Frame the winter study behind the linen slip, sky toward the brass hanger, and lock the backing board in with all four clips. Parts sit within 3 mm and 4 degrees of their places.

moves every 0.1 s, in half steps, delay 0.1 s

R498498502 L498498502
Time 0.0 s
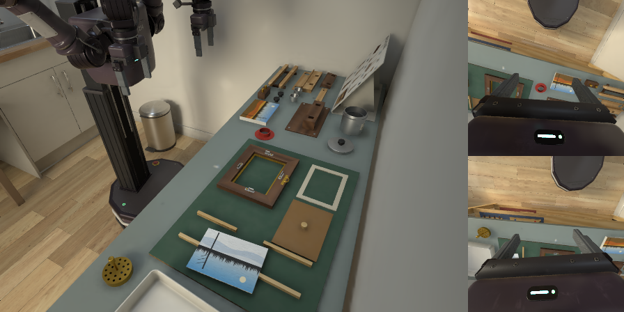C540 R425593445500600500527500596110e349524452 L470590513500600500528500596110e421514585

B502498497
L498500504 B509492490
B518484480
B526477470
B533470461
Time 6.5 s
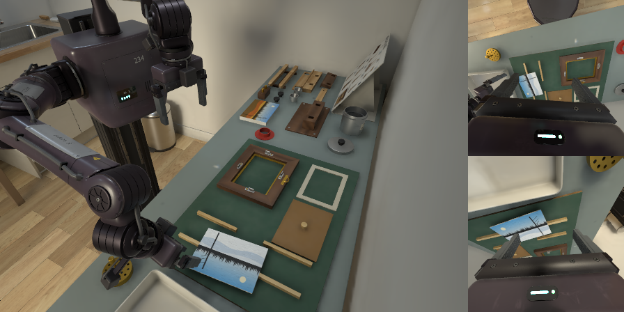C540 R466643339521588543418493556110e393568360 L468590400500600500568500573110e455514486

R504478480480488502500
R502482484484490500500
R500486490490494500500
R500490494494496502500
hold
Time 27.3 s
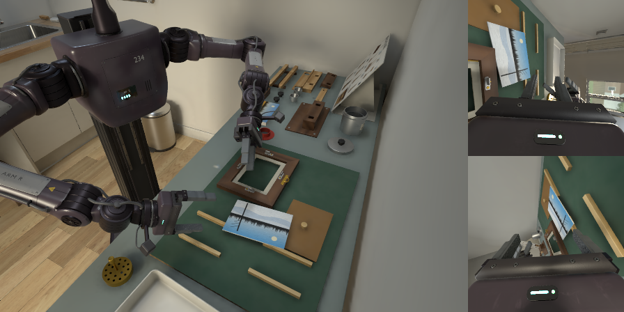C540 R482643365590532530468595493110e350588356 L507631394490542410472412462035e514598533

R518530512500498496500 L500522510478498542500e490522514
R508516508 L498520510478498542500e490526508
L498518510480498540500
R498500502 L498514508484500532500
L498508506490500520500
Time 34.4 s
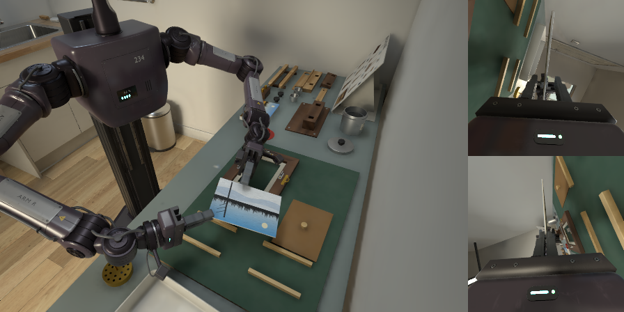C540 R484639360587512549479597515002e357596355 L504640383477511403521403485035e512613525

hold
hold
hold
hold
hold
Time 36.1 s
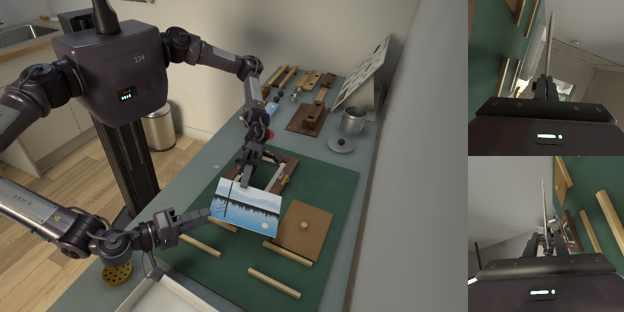C540 R481639359587512549478596515030e355595355 L504640383477511403521404484002e512613525

R462496486500504516500 L500496504502498494500
R484502504502508528500 L504494510506498484500
R502506518502510534500 L508488518512498470500
R508510522502510536500 L514482528520496456500
R508510522502510536500 L516476532526496446500
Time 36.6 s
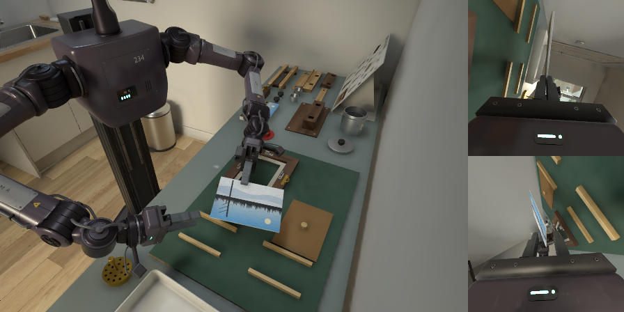C540 R476639358585530543459589519030e347589356 L505638385482521404505403478002e513610527

R508510524502510536500 L518474534528496440500
R508508522500510538500e532470492 L518474536528496440500e510448506
R508508522500510538500e538468492 L520474536528496440500e510450502
R506508522502510536500e542474494 L522472536528496440500
R506508524502510536500e548474494 L522472536528496440500
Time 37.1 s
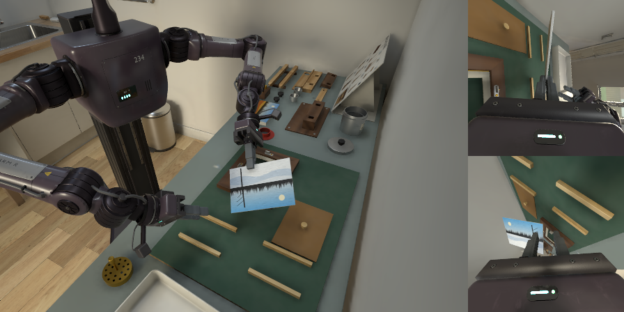C540 R478643364573558536433569526030e353582355 L511632395507549413455424453002e515595531

R506506524502510536500 L520470536528496438500
R504506522502512536500 L518472538530498440500
R504508522502512538500 L516476540532502442500
R504506522502510536500 L512482542534508444500
R504506524502510536500 L508492544538514448500
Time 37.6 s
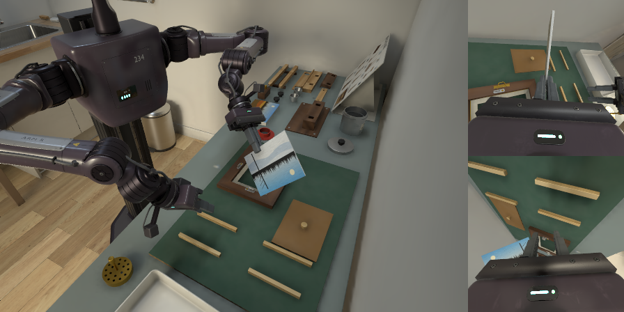C540 R480645370553579532416541536030e367575354 L517624405540558429424477439002e517586526

R504506526502510536500 L502500546542520456500
R502506526502510536500 L498508550546524460500
R502504524502510536500 L494514552550528462500e500464484
R502504522502510534500 L494514550550528464500e498446482
R500502518500508528500 L494512550548528466500e494438484
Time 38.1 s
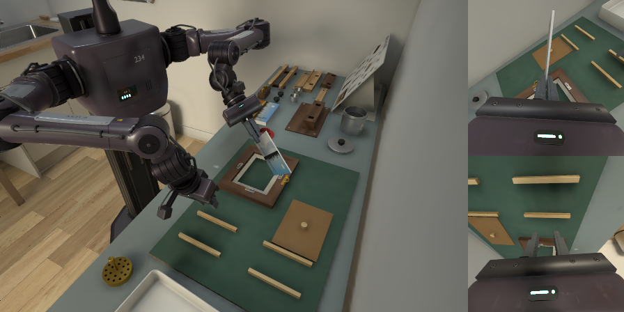C540 R481647376523593530412507547030e390568359 L517626420552566446415539465002e518575521

R500500512500504516500 L494512550550528466500e490430478
R498498506500502506500 L494512552550528464500e486428474
R496500500 L494514548548528466500e482430470
L494520544544526468500e478430462
L492530534536522474500e482446456
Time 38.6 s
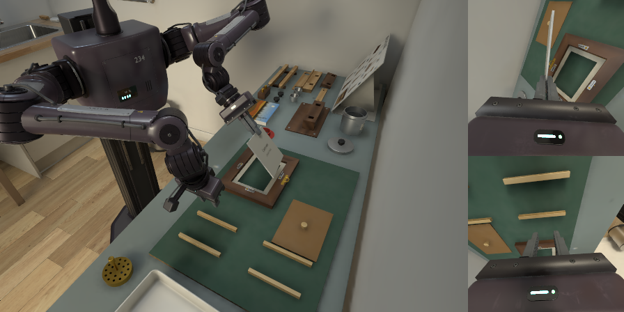C540 R482647378517594529413500549030e395567361 L517630432562568460428569508002e515559516

L492540520526518484500e488472458
L492544510516514490500e494490462
L492540506510510494500e500504470
L492526504506506496500
L494510502
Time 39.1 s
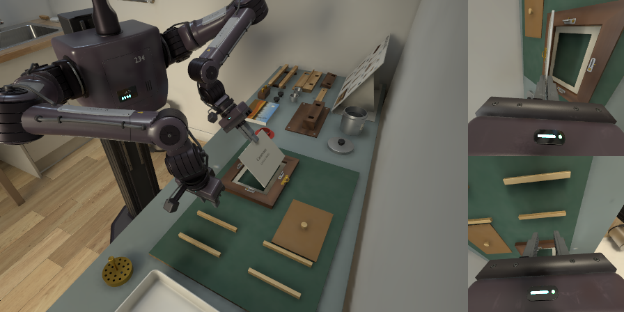C540 R482647378517594530413500548030e396567361 L515641437565567464441574532002e511552505

hold
hold
hold
L502508498
L506518496500500500500
L506520498
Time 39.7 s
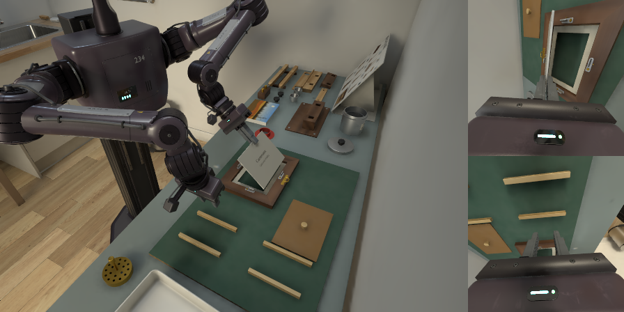C540 R482647378517594530413500548030e395567361 L515642436565567464441574532002e512553504

L504518500
L500516498
L498512500500500500520
L498506500
hold
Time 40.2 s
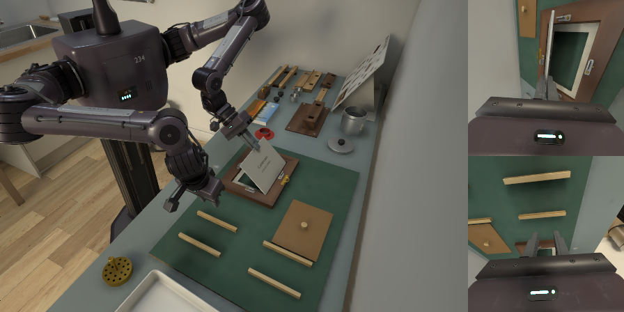C540 R482647378517594530413500548030e395567361 L517648436565567465441574532002e513556502

hold
hold
hold
L498500502
L494508504
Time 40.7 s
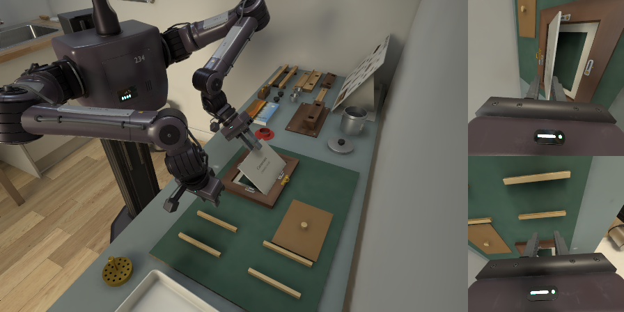C540 R482647378517594530413500548030e395567361 L517648436565567464441574532022e513556502

L492516504
L490520504
L490520504
L488522506
L490520506
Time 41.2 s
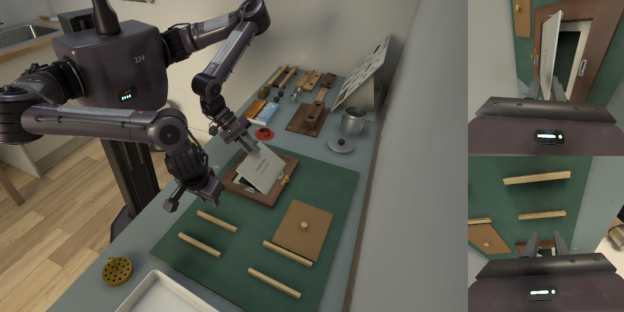C540 R482647378517594530413500548030e395567361 L515653436565567465441574532022e513559499

L490520506
L490520504
L492520504
L492518504
L490514506
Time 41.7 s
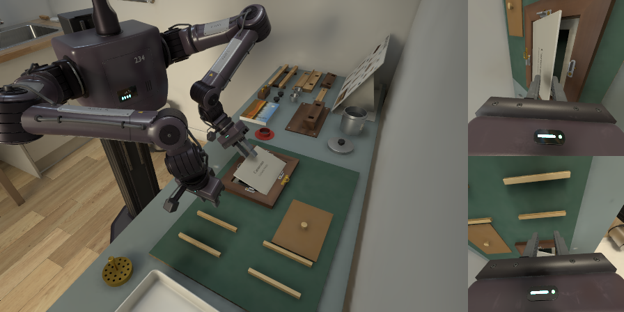C540 R482647378517594530413500548030e395567361 L513659437565567465441574532022e514563494

L488510506
L486504508
L484500508
L482498508
L484498508
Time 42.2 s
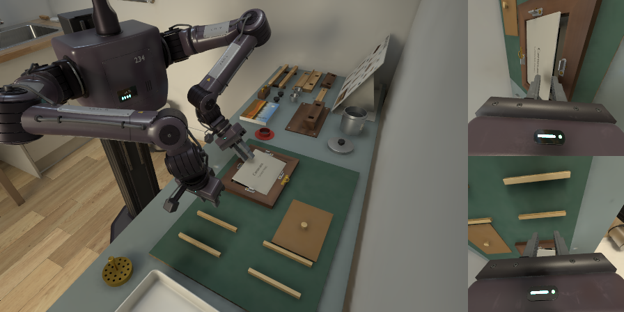C540 R482647378517594530413500548030e395567361 L511661439565567464441574532022e513565491

hold
hold
hold
L500482500e498482508
L504464496e492456514
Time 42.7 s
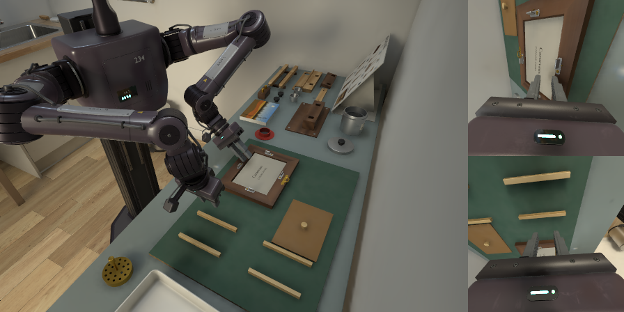C540 R482647378517594530413500548030e395567361 L509661440565567465441574532022e513564489

L510450490498498502500e488442528
L516444482496494506518e490454540
L526458462490486512500e500478542
L536476440484476520500
L544488426480470526500
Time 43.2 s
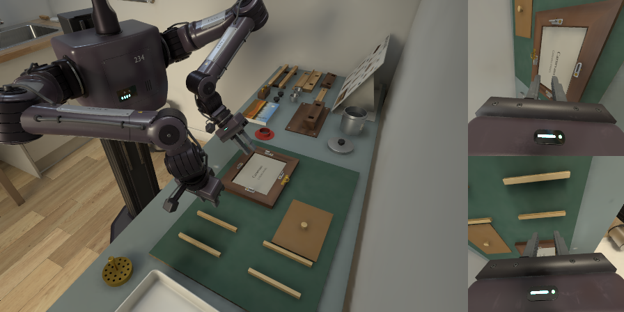C540 R481647378517594530413500548030e395567361 L513650435564569465436572526022e511554496

L546492418478466528500
L546494414476466530500
L546494412474466530500
L548494414474464528500
L546494414476466528500e496522456
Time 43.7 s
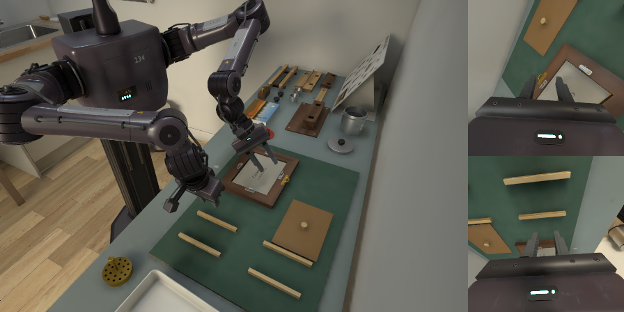C540 R482647378517594530413500548030e395567361 L527648411554578469416553488040e513559495

L546494414476466530500
L546492414476466530500
L546492414476464528500
L544494416476466528500
L540502424478470526500
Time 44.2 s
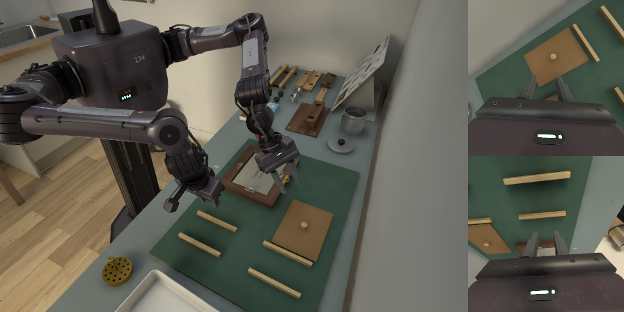C540 R482647378517594530413500548030e395566361 L540646387541585467416521450040e510566481

L534510438482474520500
L520530460488484512500
L510546480494494504500
L504546494498498500500
L502536500
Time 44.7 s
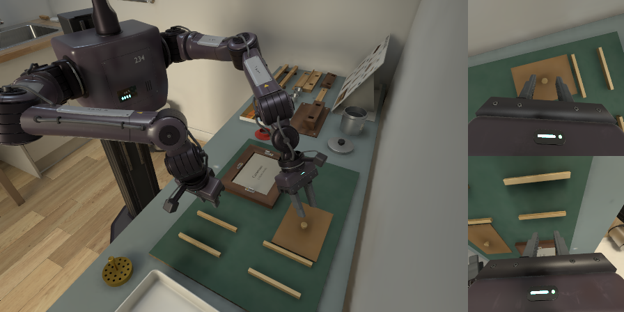C540 R482647377517594530413500548030e395566361 L548652371533587463425500433040e505576469

L500520502
hold
hold
hold
hold
hold
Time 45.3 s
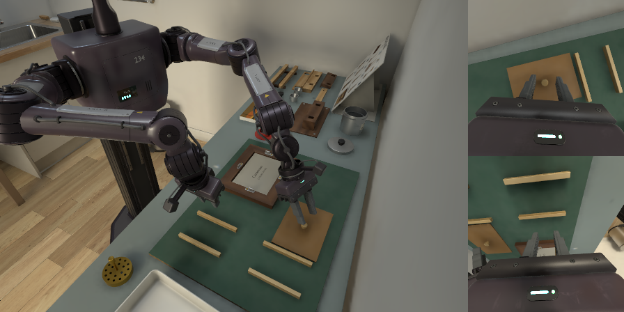C540 R482647378517594530413500548030e395566361 L549658371534586463426500433040e505579467

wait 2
L496512504
L496526504
L498534504
L498532504
L498526504
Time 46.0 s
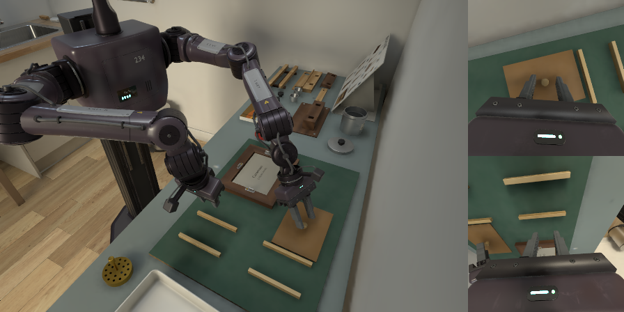C540 R482647378517594530413500548030e395566361 L548664371534586463426500433040e504582467

L498520504
L498510504
hold
hold
L498498504500500500469
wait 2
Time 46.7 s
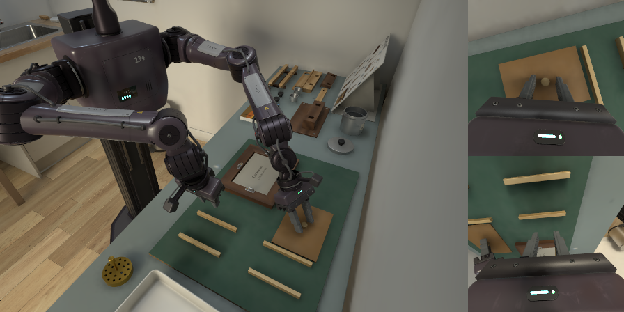C540 R482647378517594530413500548030e395566361 L548667371534586463426500433040e504585467

hold
hold
hold
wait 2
L498480502
L498462502
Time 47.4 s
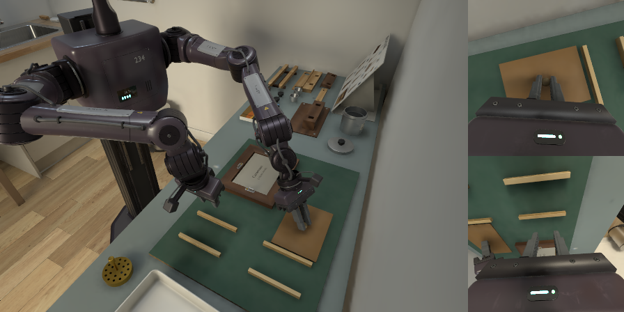C540 R482647378517594530413500548030e395566361 L548667371534586463426500433016e504585467

L498448504
L496444510
L488448526
L476460546e524468540
L464478570e532470566
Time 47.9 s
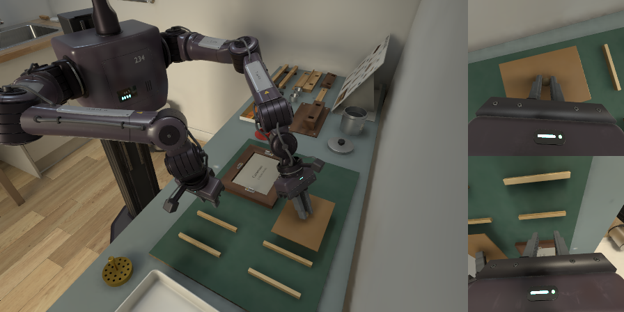C540 R481647377517594530413500548030e395566361 L547655374534586463426500433016e507577471

L454492590
L450500598
L448500600
L446500600
L448498600
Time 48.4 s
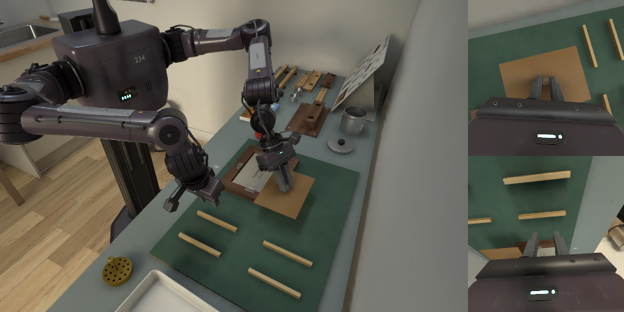C540 R482647378517594530413500548030e395567361 L534652400534586462426500433016e517572500

L448500600
L448502596e500500578
L456508584e496500564
L466518564
L480528536
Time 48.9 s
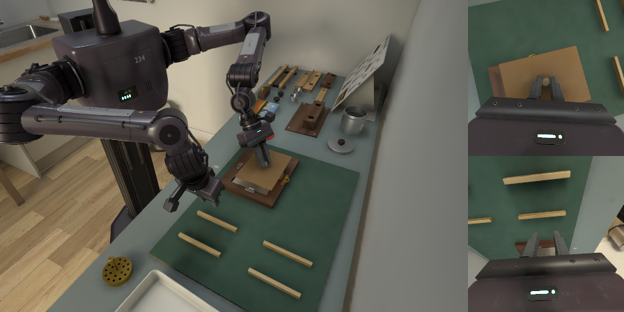C540 R482647378517594530413500548030e395567361 L522653423534586462426500433016e517572519

L492532512
L498520502
hold
hold
hold
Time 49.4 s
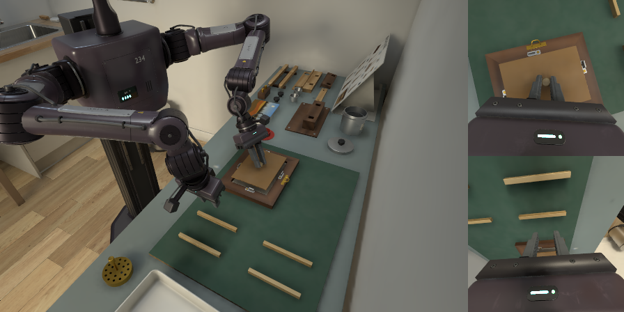C540 R482647378517594530413500548030e395567361 L520659428533586463426500433016e517575522

hold
hold
L498498498
L498498496
hold
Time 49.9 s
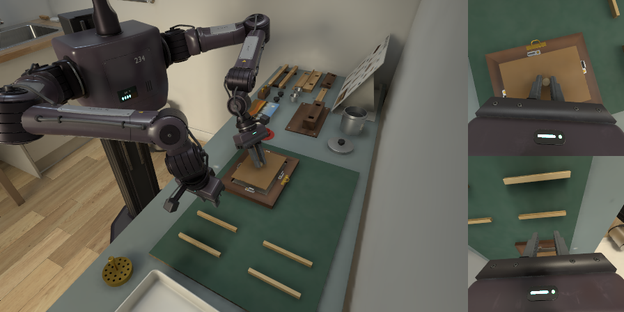C540 R482647378517594530413500548030e395567361 L520659427534586463426500433016e518575521

hold
hold
L498508502
L500516502
L500516502
L498514500
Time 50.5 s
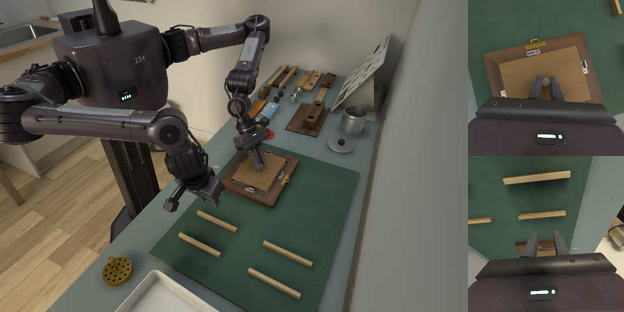C540 R482647378517594530413500548030e395567361 L520661428534586463426500433016e518575521

L498512500
L498510500500498500516
hold
hold
hold
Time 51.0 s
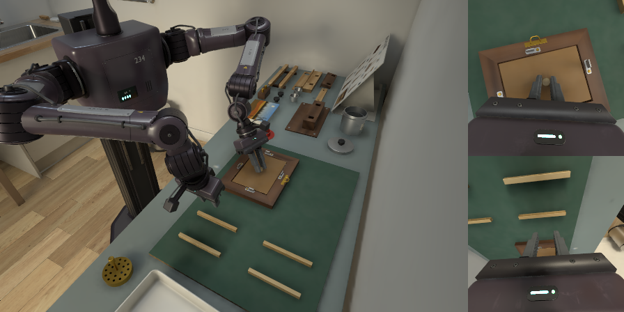C540 R482647378517594530413500548030e395567361 L520664427534586463426500432019e518577520

hold
hold
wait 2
R498500506498490494500e498494500 L498482502
R502504514494478486500 L500466500500504500485
R504506524488464476500 L506462498506516500500
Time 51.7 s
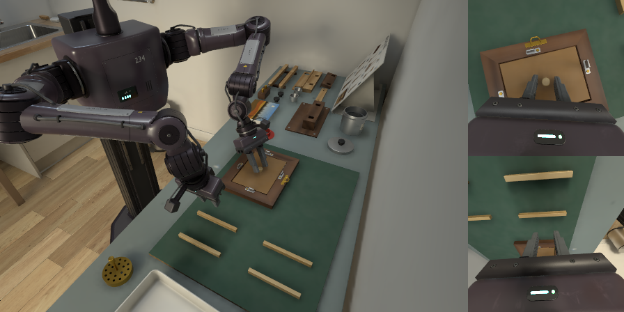C540 R482648379518594529410504543030e395566361 L520662427533587463426500433032e518576521

R506508532484452468500 L512472496516532502500
R508508536482444462500 L520486492524550504500
R510510540480440458500 L528496490528562504500
R510510542476438456500e478502492 L532500490530568504500
R510510542474438458500 L532502492532570504500
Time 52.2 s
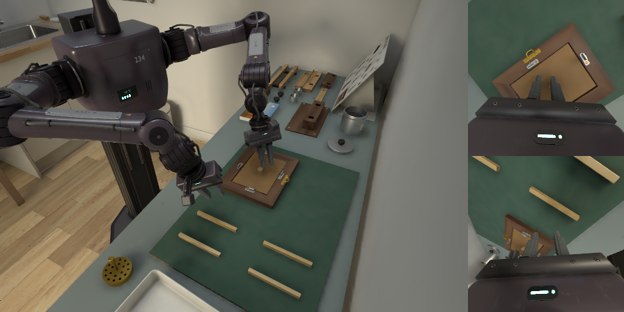C540 R485651389537589526410542486030e387567358 L527657425514595472403507477017e518571516

R508508538472444462500 L532502494532570502500
R506508534474452466500 L530500494532568502500e490474412
R504504526478462472500 L528498494528562502500e484476406
R504502522480468476500 L526498496524554502500e480482412
R506504528476466472500 L518504500516538502500e484494434
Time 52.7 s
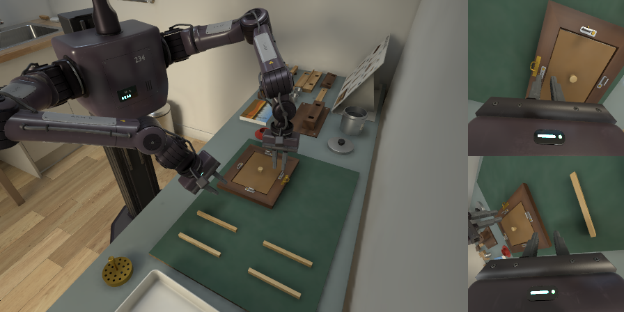C540 R487653397551582526439555443030e385567358 L535658423501600493406503534017e516566499

R508506536468458466500 L510506500510522500500e490504458
R508508540460452464500 L504506502
R508508542456450462500
R508510542452450460500 L498500504500500500500
R508508542450452460500e512524498
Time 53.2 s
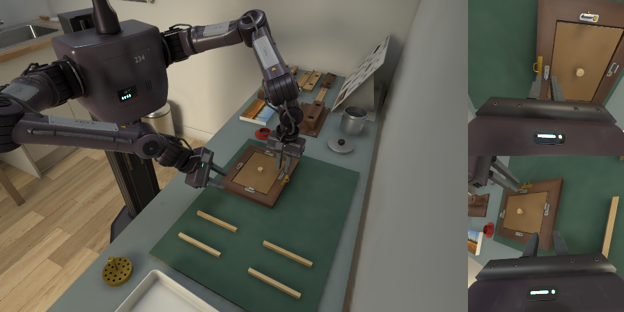C540 R491656408568570523494536407030e387569358 L538659423500600500412500548017e513565490

R508506538454458464500e512528498
R506506532460464468500e510532498
R504508524472474476500e506536498
R502510514484486486500e504528498
R500506506492494494500e504518500
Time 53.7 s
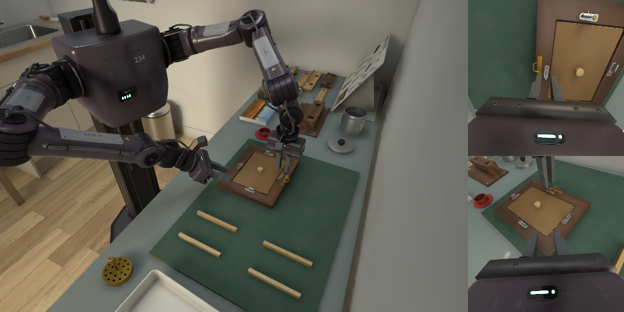C540 R492658416577560523526503404030e389576357 L538659423500600500412500548017e513565490

hold
hold
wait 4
L496498502
hold
L498498502
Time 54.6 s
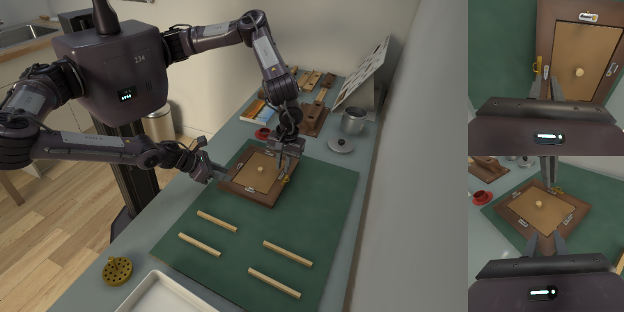C540 R493658416578559523528500404030e389578357 L537659423500600500412500548017e513565490

hold
R498500500 L498500502
R498506502 L498510502
R498514502 L498520500
R498518500 L500522500
R498518500 L500520500500502500500
R498516502 L498512500
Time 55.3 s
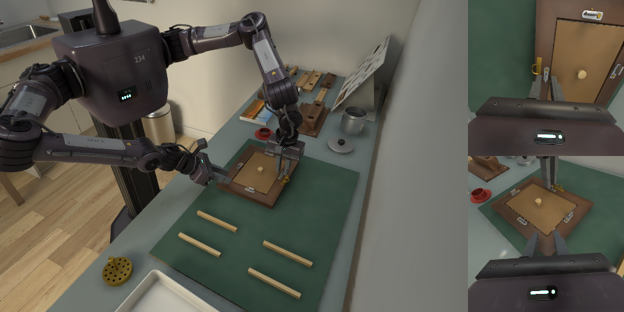C540 R493662416578559523528500404030e390580357 L538663423500600500412500548017e514567489

R498514502e502520500 L496502502500500500483
hold
hold
R498504500
hold
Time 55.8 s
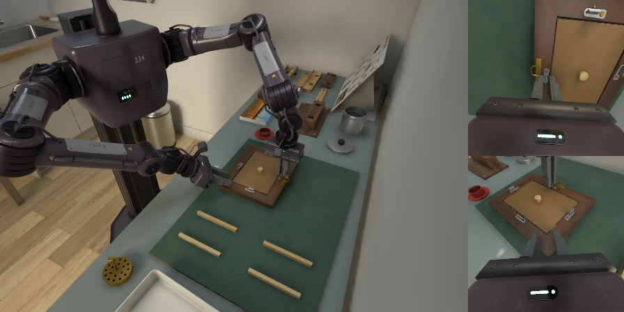C540 R493664416578558523528500404030e390583357 L538665423500600500412500548003e514568489

hold
L498498500500498500500
L498498500500490500500
L496498502500478500500
L494498502500462500500
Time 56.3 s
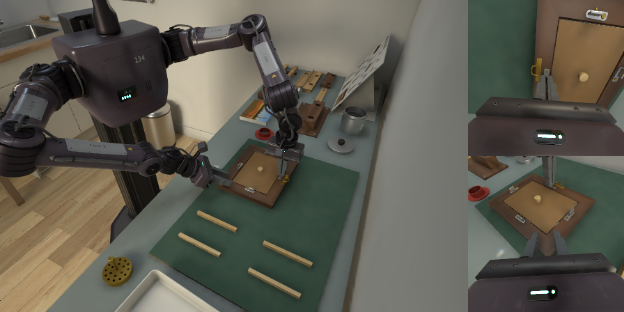C540 R493664416578558523528500404030e390583357 L537665423500600500410500543002e514568489

L492498502500450500500
L490498502500442498500
L490498502500436498500
L490498500500436500500
L490498498500436500500
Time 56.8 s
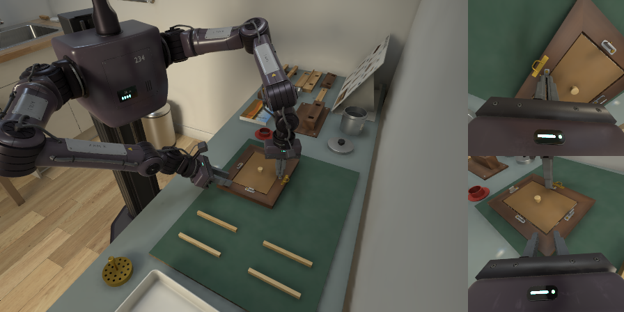C540 R493664416578558523528500404030e390583357 L535665424500600500400500493002e515571491

L490498498500436500500
L490498496500436500500e498500492
L492498496500436500500e496492488
L492498494500436500500e498502492
L492498494500440500500e498506490
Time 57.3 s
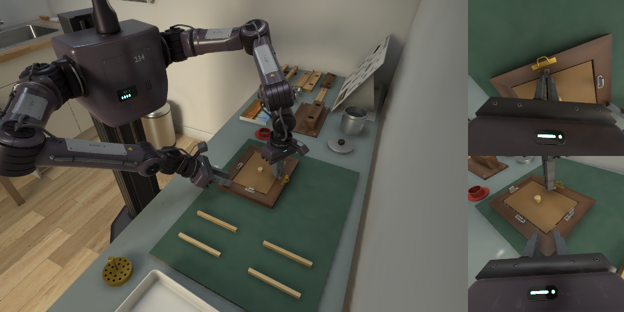C540 R493664416578558523528500404030e390582357 L533664423500600500426500432002e515572491

L494498494500446500500e496496490
L496498496500460500500
L498498498500474500500
L498498500500486500500
L498498500500496500515
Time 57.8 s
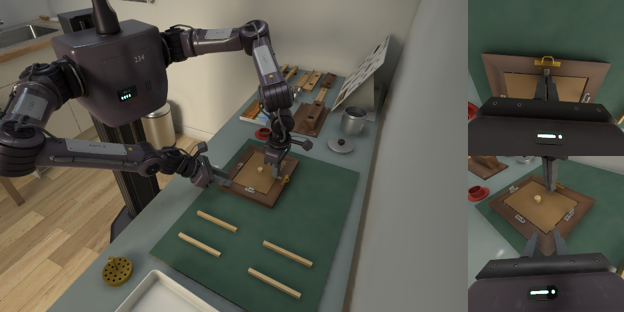C540 R493664416578558523528500404030e390582357 L532664421500600500452500412002e515572490

hold
hold
hold
hold
hold
L498498502
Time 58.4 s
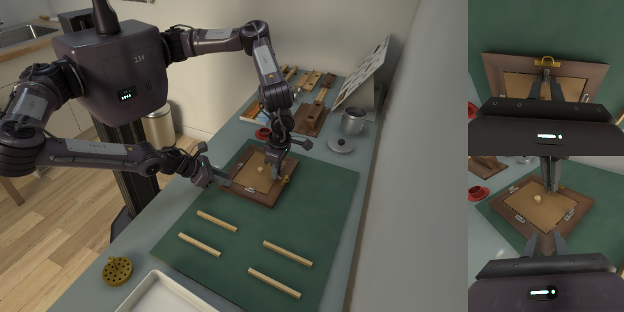C540 R493664416578558523528500404030e390582357 L532664421500600500452500412017e515572490

L498484502
L494470498e494478494
L478470484e488470482
L458478470e484476468
L446486458e484492460
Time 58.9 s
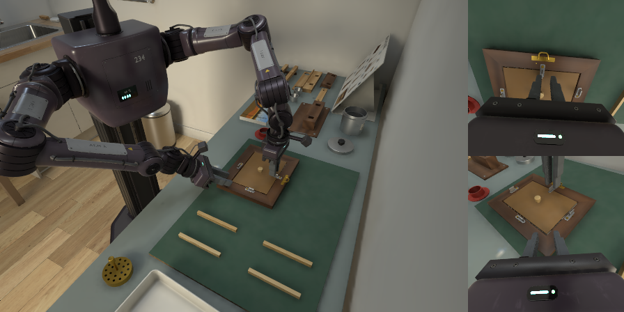C540 R493664416578558523528500404030e390582357 L529659419500600500452500412017e514568489

L440492452
L438498452
L442498454e474490450
L456502468e478488462
L474506482500502500500
